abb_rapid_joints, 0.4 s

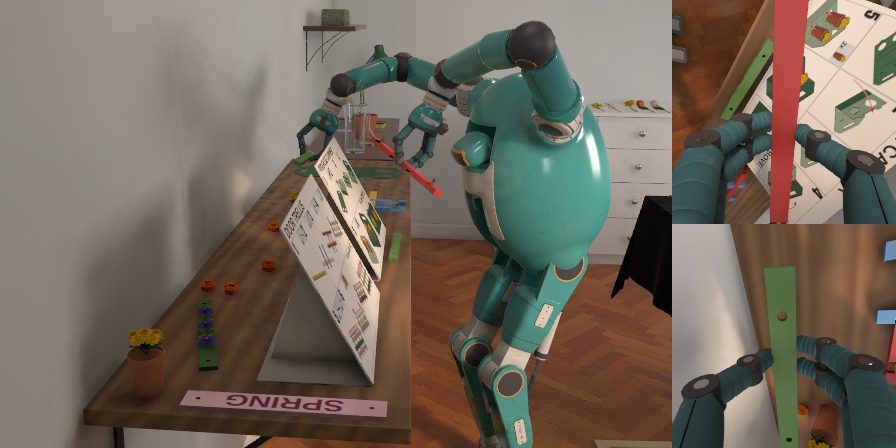R joints 85 93 -74 112 -104 68 70, 513 -395 173, 42 -13 -90, -81 38 -44, 16, tips 0 -16 144, 12 17 146, -12 17 146. L joints 130 73 -97 139 -90 64 105, 382 121 242, 39 -14 -91, 91 22 36, 16, tips 0 17 145, 12 -17 146, -12 -17 146. Torso joints 468. Base. Camera 1003 1831 582, -24 -93 -27, -97 25 1
T_ROB_R: MoveAbsJ [85.5,92.9,-73.9,112.4,-103.6,67.9,69.7], vmax, fine, tool0;
T_ROB_R: g_MoveTo 16.0;
T_ROB_R: Set_thumb [0.0,-16.5,144.1];
T_ROB_R: Set_index [11.5,16.6,145.7];
T_ROB_R: Set_middle [-11.5,16.6,145.7];
T_ROB_L: MoveAbsJ [129.9,73.3,-96.6,138.7,-90.1,64.3,105.0], vmax, fine, tool0;
T_ROB_L: g_MoveTo 16.3;
T_ROB_L: Set_thumb [0.0,16.8,145.0];
T_ROB_L: Set_index [11.5,-16.6,145.8];
T_ROB_L: Set_middle [-11.5,-16.7,145.8];
Set_torso [468.2];
Set_base [0.0,0.0,0.0];

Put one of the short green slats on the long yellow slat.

T_ROB_R: MoveAbsJ [85.5,92.9,-74.0,112.4,-103.6,68.0,69.7], vmax, fine, tool0;
T_ROB_R: g_MoveTo 1.2;
T_ROB_R: Set_thumb [0.0,4.5,134.2];
T_ROB_R: Set_index [11.5,-1.5,138.5];
T_ROB_R: Set_middle [-11.5,-0.5,138.7];
T_ROB_L: MoveAbsJ [129.9,73.4,-96.6,138.7,-90.1,64.2,105.0], vmax, fine, tool0;
T_ROB_L: g_MoveTo 1.3;
T_ROB_L: Set_thumb [0.0,-0.9,137.4];
T_ROB_L: Set_index [11.5,-1.5,139.8];
T_ROB_L: Set_middle [-11.5,-2.6,140.7];
Set_base [-16.6,-40.2,-5.0];
